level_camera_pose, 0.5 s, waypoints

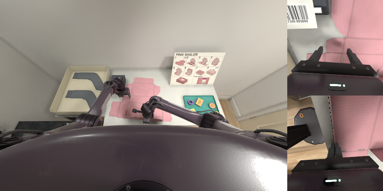R 24 802 204, 0 100 0, 10 0 100, 3. L -166 811 403, 6 100 -1, 99 -6 -10, 80. Base. Head 0 63. Camera 856, 0 89 45, 100 0 0
R506701301500600500510500600003 L459703351506600499599494490080 B500500500 E500500

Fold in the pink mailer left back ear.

R506702301500600500510500599000 L460711350506600499599494490080 E501500
